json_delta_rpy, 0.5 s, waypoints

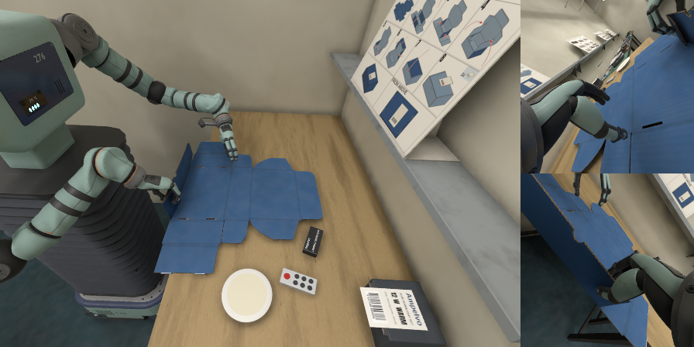R 351 -78 849, 9 0 -100, 98 17 9, 6, tips 14 33 103, 18 51 104, 4 51 104. L 514 125 865, 20 -39 -90, -37 82 -43, 60, tips 13 -4 105, 17 -75 105, 4 -76 105. Base. Camera 619 -539 1405, 1 73 -68, 100 2 3

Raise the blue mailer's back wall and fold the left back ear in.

{"right": {"position": {"x": -5.7, "y": 0.2, "z": -6.5}, "rotation": {"roll": -0.2, "pitch": -6.4, "yaw": -0.1}, "grip": 0.00, "thumb": {"thumb_x": 0.9, "thumb_y": 20.2, "thumb_z": -9.2}, "index": {"index_x": -0.5, "index_y": -15.8, "index_z": -6.0}, "middle": {"middle_x": 0.0, "middle_y": -4.4, "middle_z": -1.7}}, "left": {"position": {"x": 44.5, "y": 57.0, "z": 18.9}, "rotation": {"roll": -17.0, "pitch": -6.4, "yaw": 7.7}, "grip": 0.70, "thumb": {"thumb_x": 0.0, "thumb_y": -0.4, "thumb_z": 0.0}, "index": {"index_x": 0.0, "index_y": 2.0, "index_z": 0.0}, "middle": {"middle_x": 0.0, "middle_y": 3.5, "middle_z": 0.0}}, "base": {"forward": -0.1, "left": -0.2, "turn_left": 0.0}}
